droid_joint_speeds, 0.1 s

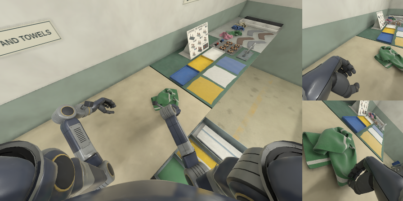R joints -38 6 15 94 -33 -81 60, 458 -142 842, 0 0 -100, 80 -60 0, 2, tips 16 39 123, 21 55 125, 4 56 124, -13 52 122, -28 53 109. L joints 28 6 7 113 44 -94 -6, 421 235 977, 3 -58 -82, -100 -7 0, 27, tips 15 -27 124, 21 -69 125, 4 -70 125, -12 -71 122, -28 -72 109. Torso joints 660. Base. Head 0 54. Camera 105 0 1511, 58 0 -81, 0 -100 0

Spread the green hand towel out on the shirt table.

[0.12, -0.18, 0.08, 0.38, 0.27, 0.10, -0.58, 1.00, 0.000, 0.000, 0.000, 0.000, 0.000, 0.000, 0.000, 0.000, 0.000, 0.000, 0.000, 0.000, 0.000, 0.000, 0.000, -0.53, -0.16, -0.48, 0.28, -0.93, 0.46, 0.61, 0.68, 0.000, 0.000, 0.000, 0.000, 0.000, 0.000, 0.000, 0.000, 0.000, 0.000, 0.000, 0.000, 0.000, 0.000, 0.000, 0.000, 0.000, 0.000, 0.00, 0.00, 0.00]
